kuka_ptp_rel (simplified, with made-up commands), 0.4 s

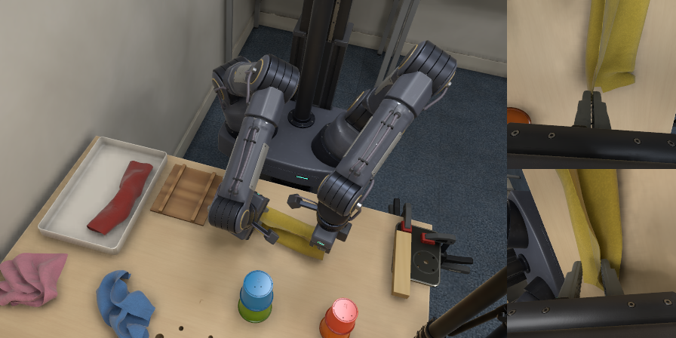R joints -46 66 -51 77 40 98 -77, 409 -6 34, -61 18 -77, 74 -21 -64, 26. L joints -15 30 -4 94 -19 66 -77, 463 164 73, -9 1 -100, -99 14 9, 2. Torso joints 326. Base. Camera 1049 124 988, -63 -16 -76, -31 95 6

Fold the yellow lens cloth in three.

R: PTP_REL {A1 0.00, A2 -0.28, A3 -0.08, A4 0.49, A5 -0.23, A6 -0.16, A7 -0.31}
L: GRIP(2.8)
